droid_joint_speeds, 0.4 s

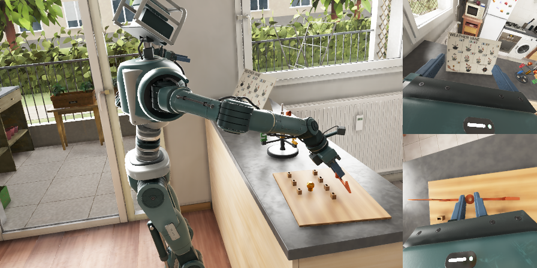R joints 85 65 -107 89 -117 41 45, 577 -414 63, 57 -5 -82, -9 -100 -1, 20. L joints -42 44 96 118 104 -73 159, 275 554 371, 95 -7 -29, -7 -100 -1, 110. Torso joints 484. Base. Camera -75 -1347 612, 19 92 -33, 97 -23 -9

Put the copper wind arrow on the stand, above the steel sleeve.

[0.40, 0.01, 0.03, 0.47, 0.12, 0.45, 0.05, 1.00, -0.02, 0.01, 0.01, 0.00, 0.01, 0.01, 0.01, 0.00, -0.005, 0.000, 0.000, 0.000]
